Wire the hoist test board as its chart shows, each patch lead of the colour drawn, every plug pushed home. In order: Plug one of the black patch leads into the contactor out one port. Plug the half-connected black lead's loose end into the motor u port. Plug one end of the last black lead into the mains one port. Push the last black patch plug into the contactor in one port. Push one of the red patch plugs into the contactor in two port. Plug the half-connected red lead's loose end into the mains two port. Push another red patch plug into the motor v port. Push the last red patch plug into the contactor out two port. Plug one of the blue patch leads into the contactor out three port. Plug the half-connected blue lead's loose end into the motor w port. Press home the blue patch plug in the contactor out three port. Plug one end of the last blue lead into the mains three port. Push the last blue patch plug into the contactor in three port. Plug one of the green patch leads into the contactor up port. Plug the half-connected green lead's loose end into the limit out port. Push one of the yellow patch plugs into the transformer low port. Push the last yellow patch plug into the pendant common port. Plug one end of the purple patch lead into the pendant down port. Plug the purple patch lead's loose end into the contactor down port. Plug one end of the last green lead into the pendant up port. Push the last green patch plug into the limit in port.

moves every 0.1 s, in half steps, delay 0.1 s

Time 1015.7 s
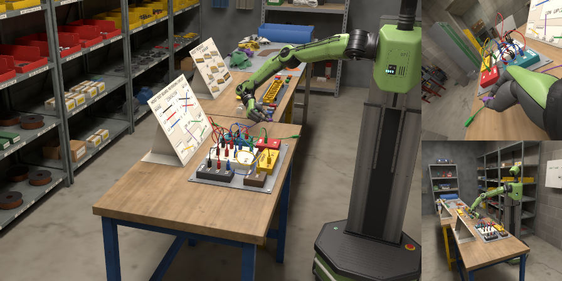C524 R568704781578541453445509417001t517534625i516556626m507545563r490543556e595638812

hold
hold
hold
hold
R500498500 B500500500
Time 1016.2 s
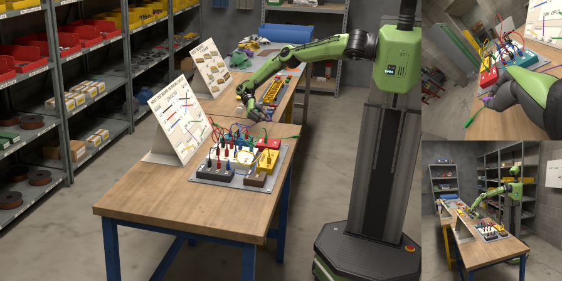C524 R568704781578541453445509417001t517534625i516556626m507545563r490543556e595638812

R500492500e500492500
R500482500e500482500
R502470498e500470500
R502460498e500460500
R502452500e500454500
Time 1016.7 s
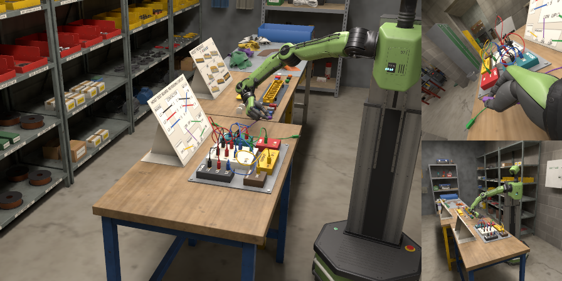C524 R568700781578541453445509417001t517534625i516556626m507545563r490543556e594632812

R502444500e498452498
R502442500e498452498
R502446498e498452498
R502450498e500454500
R502450498e500454500
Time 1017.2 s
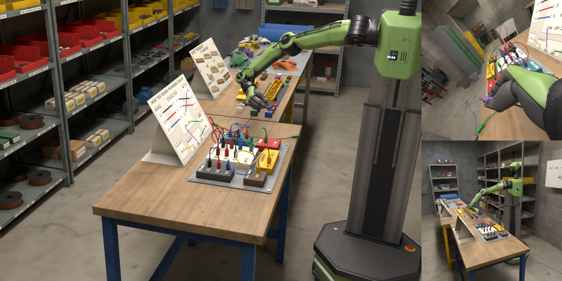C524 R568686782579540453446509416001t517534625i516556626m507545563r490543556e594619812

R502450500e500454500
R504450500e500454500
R504452498e500454500
R504450498e500454500
R502450498e500454500
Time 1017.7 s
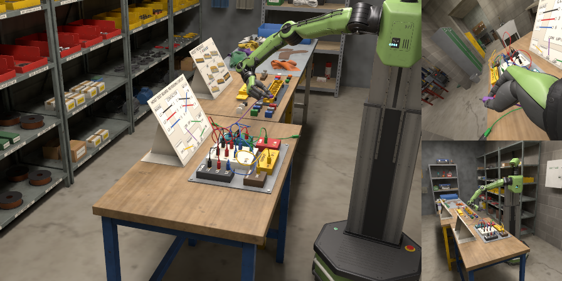C524 R568674781579540453446509417001t517534625i516556626m507545563r490543556e594607812

R502448500e500454500
R502448500e500454500
R504450498e500454500
R504452498e500454500
R504450498e500454500
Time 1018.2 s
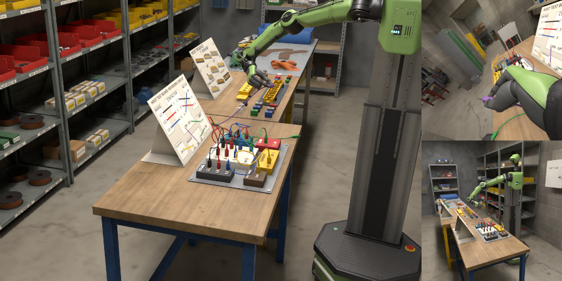C524 R568661782579540453446509416001t517534625i516556626m507545563r490543556e594594812

R502452500e500454500
R502456498e502456500
R502466498e504460502
R502476498e502472502
hold
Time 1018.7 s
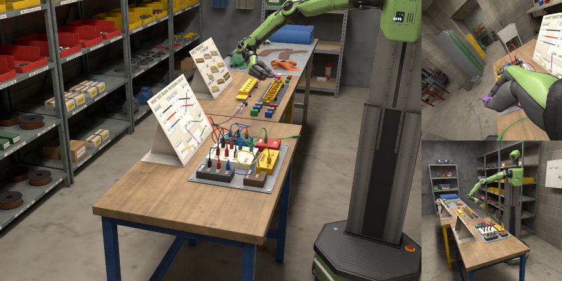C524 R568650781578541453445509417001t517534625i516556626m507545563r490543556e595583812

hold
hold
hold
R500498500
hold
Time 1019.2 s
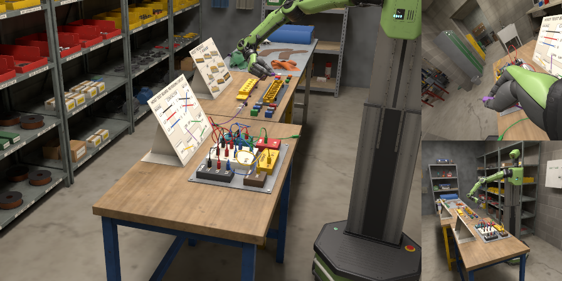C524 R568650781578541453445509417001t517534625i516556626m507545563r490543556e595583812

hold
hold
hold
hold
R484492498502500502500
R468482495502502506500
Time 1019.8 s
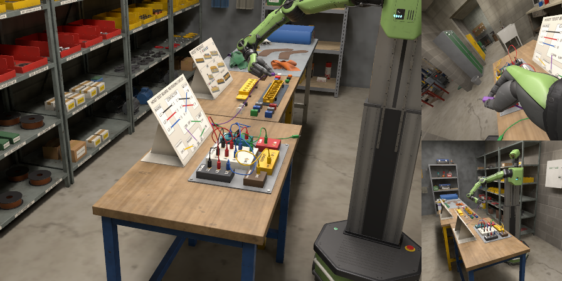C524 R568650781578541453445509417001t517534625i516556626m507545563r490543556e594583812

R454476493504502508500
R450472493504504508500
R444466493504506508500
R440458493504506510500
R436450495506506510500
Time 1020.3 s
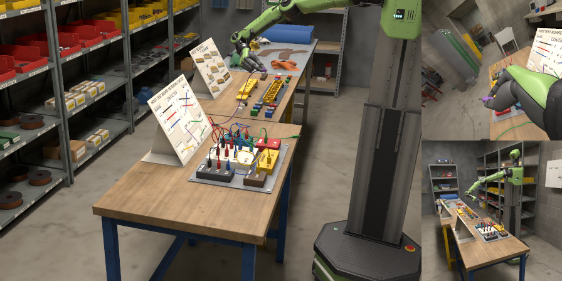C524 R555643780573548452441508419001t517534625i516556626m507545563r490543556e589581807

R434440494506508508500
R432430492506510506500
R436422493506510502500
R454420489504510494500
R476426485502506482500
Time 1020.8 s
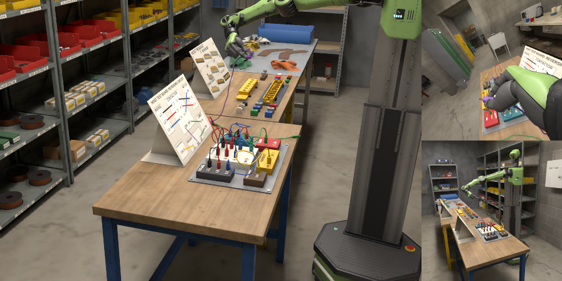C524 R537625778567555449435509424001t517534625i516556626m507545563r490543556e583574800

R496444486503504474500
R512460492505502468500
R520472498507500466500
R520476500509500466500
R520482504509502466500
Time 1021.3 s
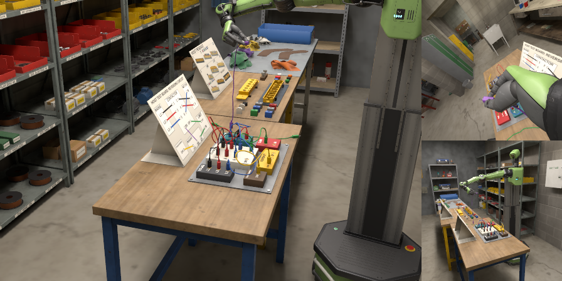C524 R538613776577539450438529427001t517534625i516556626m507545563r490543556e581570797

R522486507511502466500
R522494509511502468500
R522500507511502468500
R526506503511500468500
R532510499511498466500
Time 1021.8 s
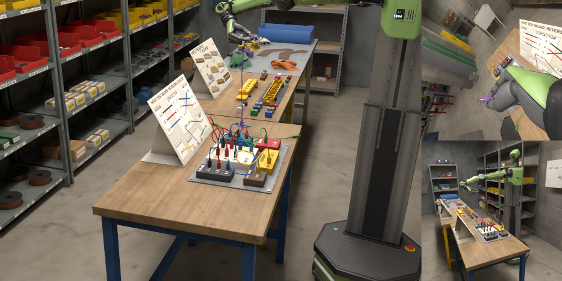C524 R544610778585519451449553432001t517535625i516556626m507545563r490543556e581570798

R536514495509496466500
R540516493509494466500
R544516491507490468500
R548518491507488468500
R554520491505486470500
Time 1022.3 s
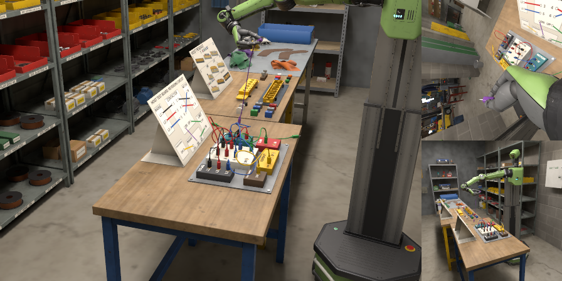C524 R554613776590496457472570434001t516535625i516556626m507545563r490543556e582569800

R560522491501484472500
R570524490495482474500
R578526488489482478500
R570524490482484490500
R554520491476490501500
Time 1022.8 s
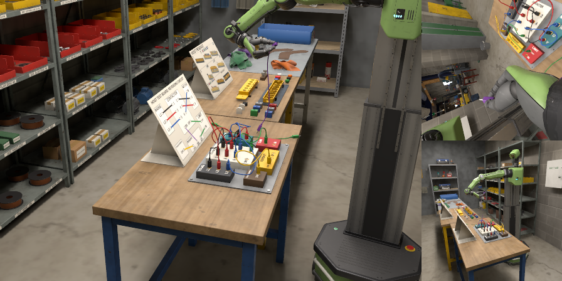C524 R572618774592472471499571429001t516535625i516556626m507545563r490543556e583569802

R536520493474496513500t504526490i505475489
R522520497476500519500
R514522500475502523500
R512524500475502525500
R514526496477504527500
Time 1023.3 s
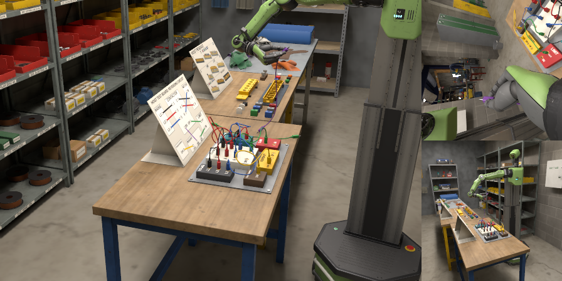C524 R580624774596480479492552415001t517535625i516557626m507545563r490543556e585571805

R514530492477504527500
R516532488477504525500
R518536482479504526500
R519536476481506524500
R519536472483508522500
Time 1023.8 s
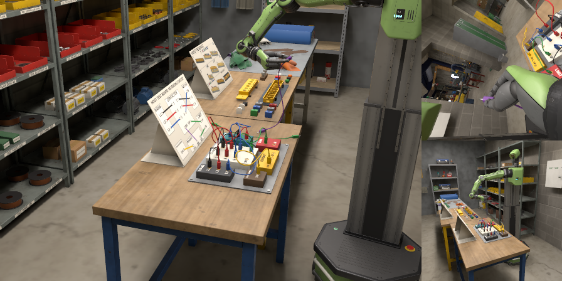C524 R585633771598499478479531407001t517535625i516557626m507545563r490543556e588574808

R519534470487508522500
R517532470490506520500
R515530470490506518500
R513528472492506516500
R511522474494506514500
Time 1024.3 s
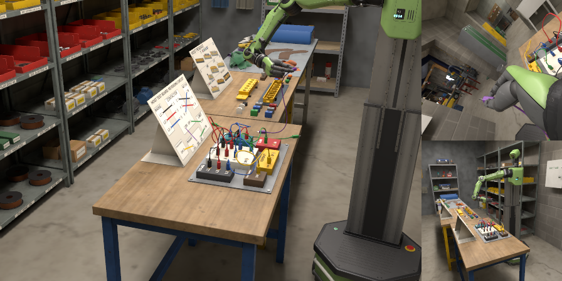C524 R589642763595512471470515406001t517535625i516557626m507545563r490543556e591578810

R511518478494506512500
R508514480496504510500
R506510484498504508500
hold
R502502498
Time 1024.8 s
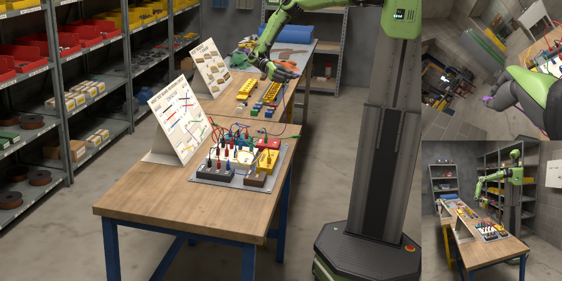C524 R591646757592520467465508407001t517535625i516557626m507545563r490543556e592579811

R500502500t501526490
hold
hold
hold
hold
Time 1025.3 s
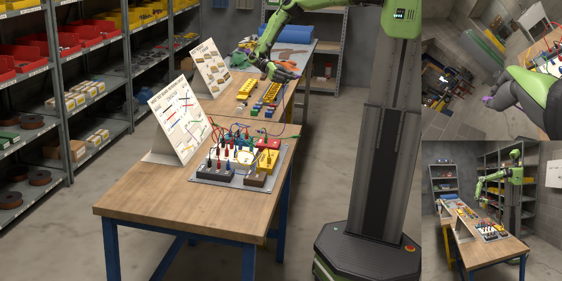C524 R591646757592520467465508407001t517535625i516557626m507545563r490543556e592579811

hold
hold
hold
hold
R500510492496502506500
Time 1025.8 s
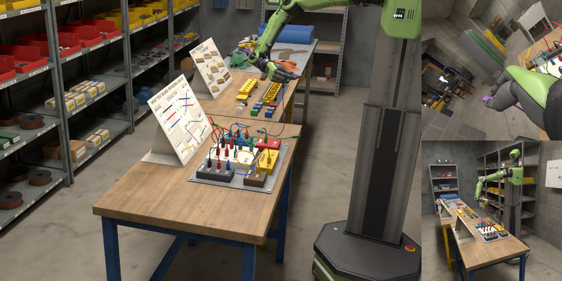C524 R591646757592520467465509407001t517535625i516557626m507545563r490543556e592579811

R500518484494504514500
R503526478494508520500
R501530474493510526500
R501536468491512530500
R501538466491512534500
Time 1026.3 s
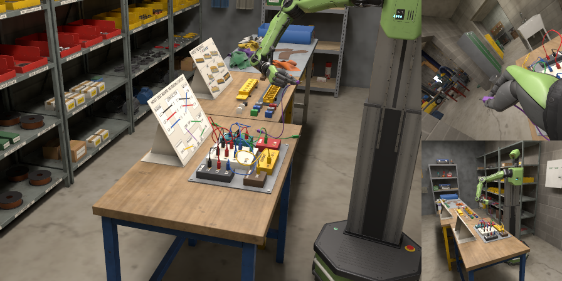C524 R591653752586532460459497409001t517535625i516557626m507545563r490543556e595583813

R499540464491512534500
R497540462493512534500
R497540460495512534500
R497538460495510536500
R499536462495510536500
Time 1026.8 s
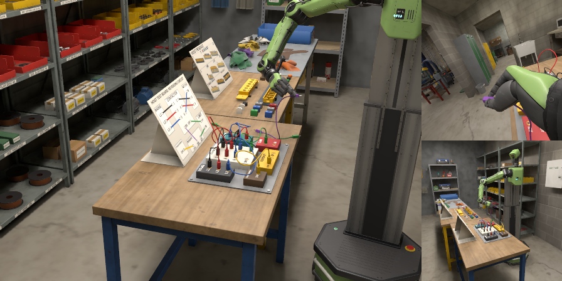C524 R590664742568553449453478415001t517535625i516557626m507545563r490543556e600590814

R499536460497510534500
R499536460499510534500
R499534460501510536500
R501530460501510536500
R505528460503510534500
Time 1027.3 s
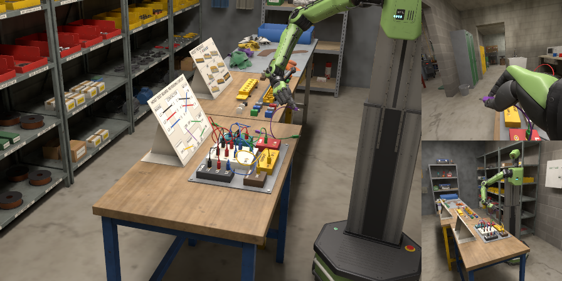C524 R588673731543570443456462419001t517535625i516557626m507545563r490543556e606598815

R513526462505510534500
R521524464505508532500
R533518469505504528500
R541516473505502526500
R533518475507504526500
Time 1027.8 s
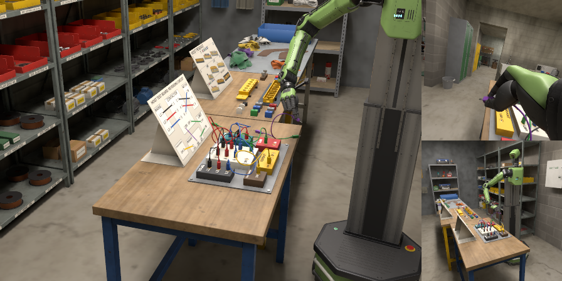C524 R593680722518581444463453420001t517535625i516557626m507545563r490543556e616605816

R517522474511506526500
R505522472513508526500
R499522470517508528500
R495524470519508528500
R493524472521508526500
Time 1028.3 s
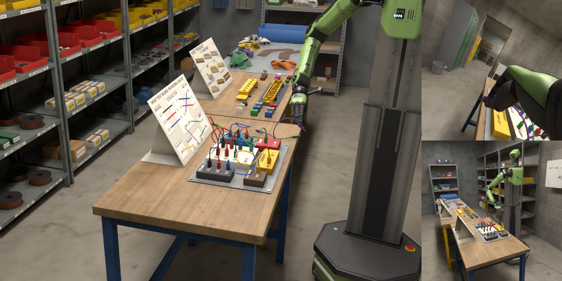C524 R595686716493589454469454417001t517535625i516557626m507545563r490543556e626615814

R493524472523508525500
R495522472525506523500
R497520472528504521500
R499516470530502519500t503525490i505474488
R503512470530498519500
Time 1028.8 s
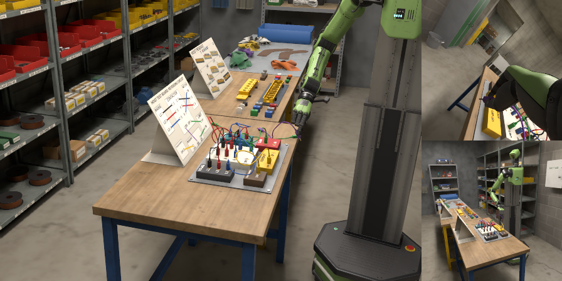C524 R592692709472593476473468409001t517535625i516557626m507545563r490543556e635626804

R503508468530496517500
R501502468530492515500
R497498468528490515500
R489492466524486517500
R477486465520484518500
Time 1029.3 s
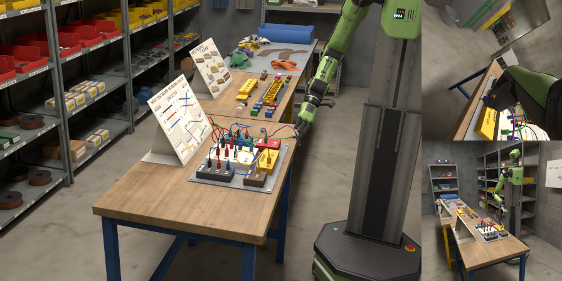C524 R591693701459591498482489402001t517535625i516557626m507545563r490543556e640634791

R463480467516484520500
R449478471511486522500
R441480473507488522500
R441488477506490520500
R444502485506494514500
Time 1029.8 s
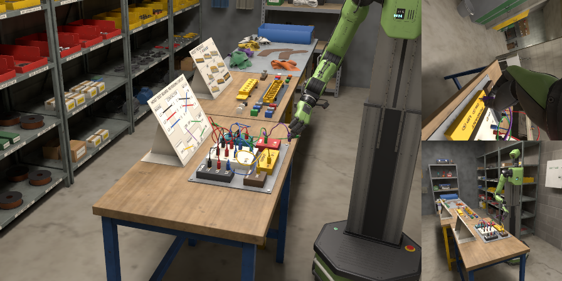C524 R579688694442582501496499400001t517535625i516557626m507545563r490543556e633635783

R450516493506498510500
R464532501504502504500
R476544509504504500500
R486546514
R494544516502500498500
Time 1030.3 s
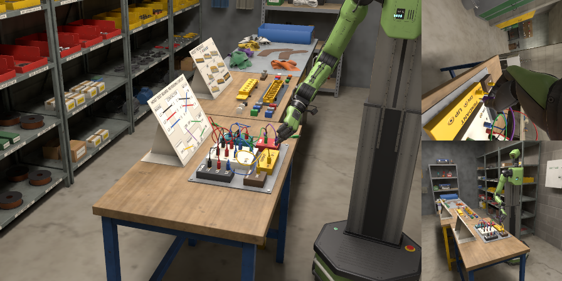C524 R569695693438579505497503400001t517535625i516557626m507545563r490543556e630636778

R500534514
R504524512
R504512508
hold
R500500500
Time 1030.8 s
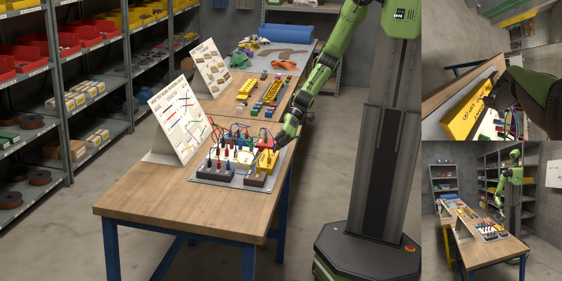C524 R569702696439579505497504400001t517535625i516557626m507545563r490543556e630636778

hold
hold
hold
R500500498
Rt501525490
R500500498
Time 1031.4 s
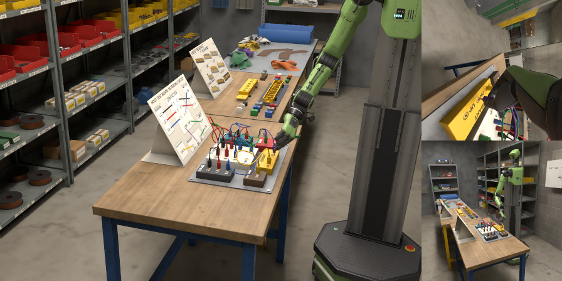C524 R569702696439579505497504400001t517535625i516557626m507545563r490543556e630636778

hold
hold
hold
R502500502500494506500
R502502504498486512500
R502504508496484514500
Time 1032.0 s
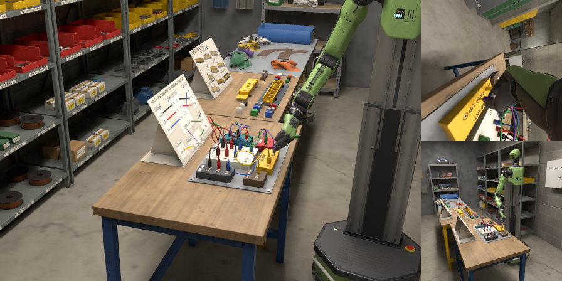C524 R569702696437577503500503400001t517535625i516557626m507545563r490543556e631636779

R502506508496484514500
R500506504
R498506500
R496506496
R496506496
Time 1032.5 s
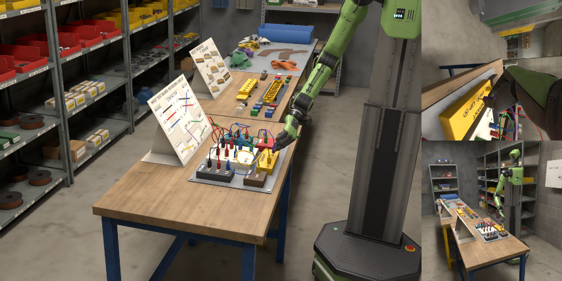C524 R568703697431572495508501400001t517535625i516557626m507545563r490543556e631636780

R496504498
R496502498500500500500
R496504498
R498504498
R500504498
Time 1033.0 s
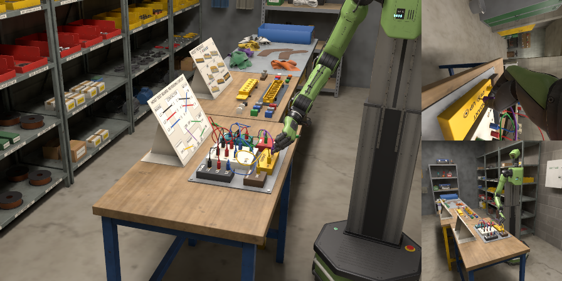C524 R567705696431572495508501400001t517535625i516557626m507545563r490543556e631636778

R500504500
R502504502
hold
hold
hold
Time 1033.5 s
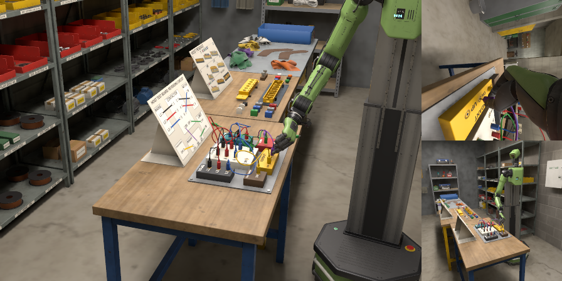C524 R567705696431572495508501400001t517535625i516557626m507545563r490543556e631636778

R500508504496498502500t503531486i507467482
R502512506494494504500t503533485i507465481
R502512506496496504500
R502512506
R500514506
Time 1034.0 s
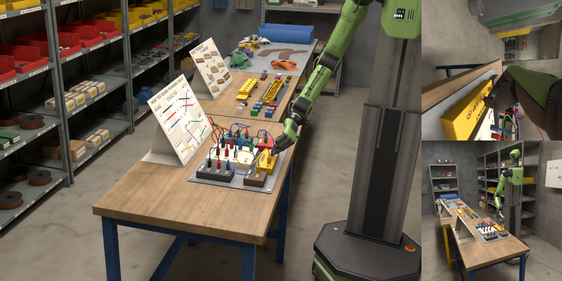C524 R567706696429570491511498401000t516535625i516557626m507545563r490543556e632636778

R500516506
R500516506504502498500
hold
hold
hold
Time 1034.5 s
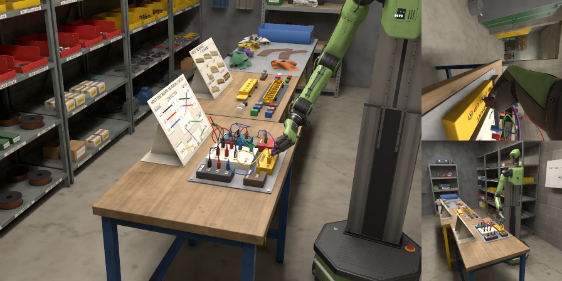C524 R568707696429570491511498401000t515535625i516557626m507545563r490543556e632636778

R494504504
R488498502500502500500t506531486i507467483
R490498502
Rt504530487i506469484
R498504500
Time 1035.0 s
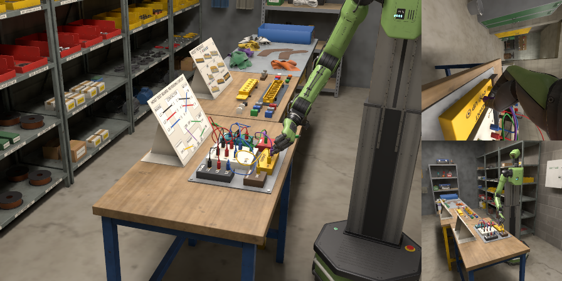C524 R566706696430570491510498401001t517535625i516556626m507545563r490543556e631636778

R496508500
R498508502502500500500
R500510504
R502510504
R502510506t503529488i506470485
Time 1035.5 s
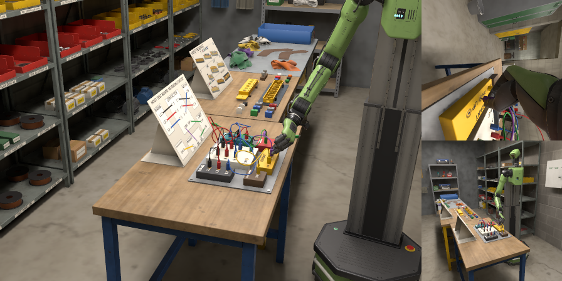C524 R566707697429570491510498401001t517535625i516556626m507545563r490543556e631636778

R500510506
R498512504502502498500t503529488
hold
hold
hold
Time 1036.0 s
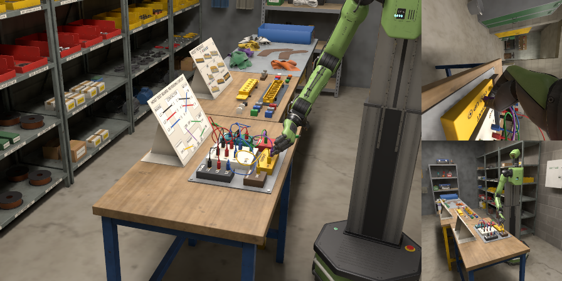C524 R567707696429570492510498400001t517535625i516556626m507545563r490543556e631636777

R500504504502500500500
R502498502
R500498502500498500500
hold
R500500502500500500500
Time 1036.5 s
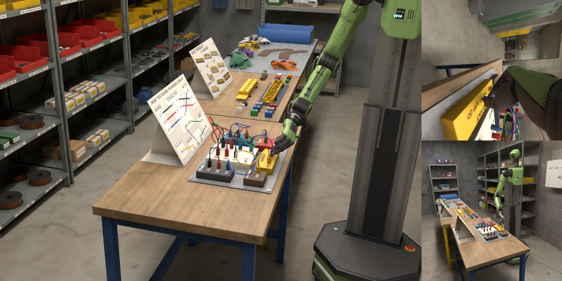C524 R567707696429570491510498401001t517535625i516556626m507545563r490543556e631636778

R500502500
R500504502
R502506504
R504506506
R504506506
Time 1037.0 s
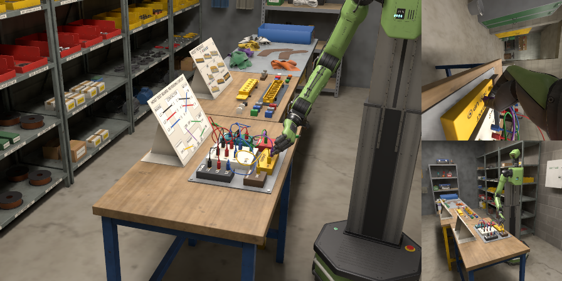C524 R567707696429570491510498401001t517535625i516557626m507545563r490543556e631636778

R502508506
R500510506
hold
R500510504504502498500
hold
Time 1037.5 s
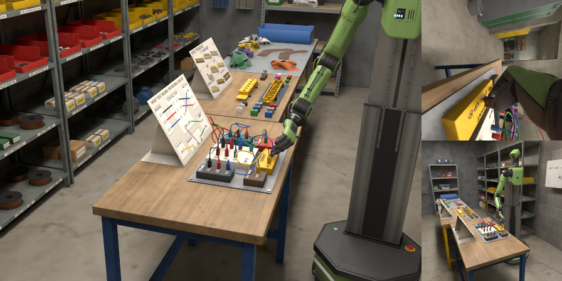C524 R567707697429570491511498401001t516535625i516557626m507545563r490543556e631636778

hold
hold
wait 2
R504506506t504531487i507467483
R506504508500500500500t505533485i508466481
R506508510502500500500
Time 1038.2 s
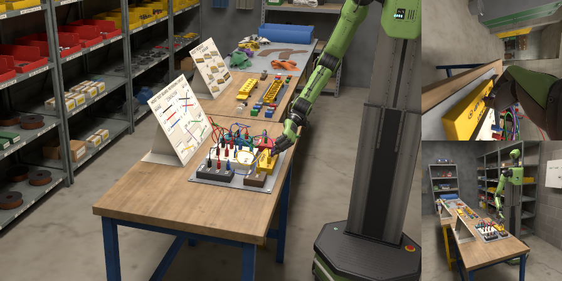C524 R567707697430570491511498401000t517536625i516557626m507545563r490543556e632636778

R506514510502500498500i508465481
R508518512
R508520514504502498500
R506522514
R502522514
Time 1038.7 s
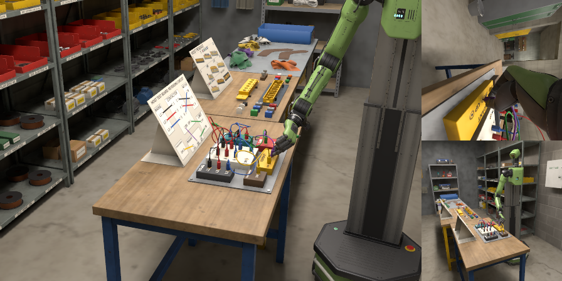C524 R568708697429570491511498401000t514536625i516557626m507545563r490543556e632636778

R504520514504502496500t505534484i507465482
R504520514
hold
R502518514
hold
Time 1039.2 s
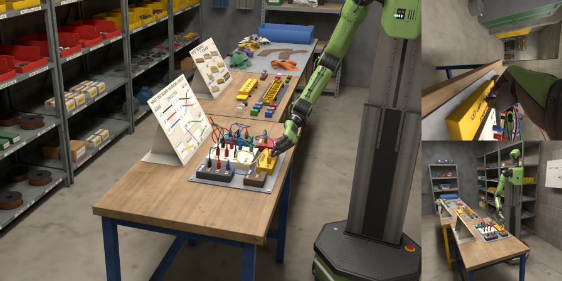C524 R568708697430570491511498401000t510538624i515559627m507545563r490543556e632636778

Rt510532485
hold
R502516512
R500508512
R496502510502500500500
R498506512502500500500
R500512514504502498500
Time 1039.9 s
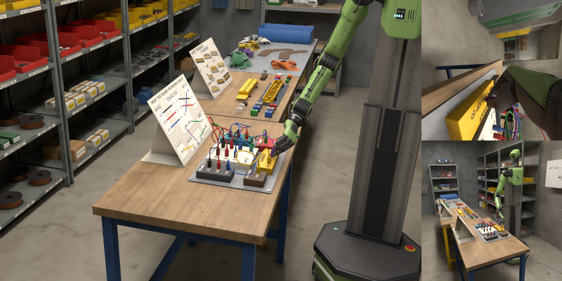C524 R568708697429570490511497401000t513537624i516559627m507545563r490543556e632636779

R504518516
R506524518
R502526518506502496500
R500526518t508532484i508463480
hold
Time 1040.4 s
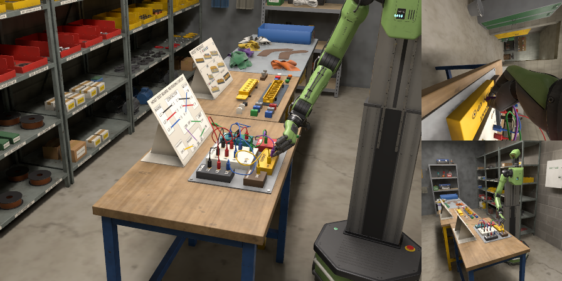C524 R568708697430570491511497401000t510539624i515560627m507545563r490543556e632636778

R502526518
hold
hold
hold
R498510514504502498500
